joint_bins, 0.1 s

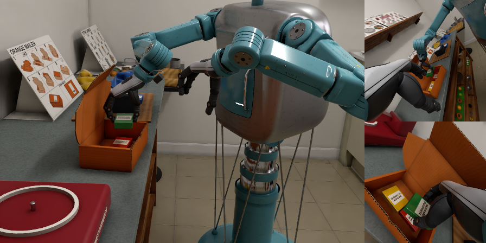R joints 82 10 -83 95 38 -103 98, 531 -19 910, -1 0 -100, 93 -37 0, 49, tips 15 14 125, 21 77 125, 4 78 125. L joints 44 72 -21 115 119 -68 -43, 423 251 1035, 8 -29 -95, -25 92 -30, 80, tips 15 0 124, 21 -95 125, 4 -94 125. Torso joints 272. Base. Camera 883 1099 1317, -42 -84 -33, -90 43 4

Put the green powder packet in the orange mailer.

131 111 126 100 128 132 131 91 128 128 128 128 128 128 128 128 128 128 128 128 128 128 128 128 211 128 128 128 128 128 128 128 128 128 128 128 128 128
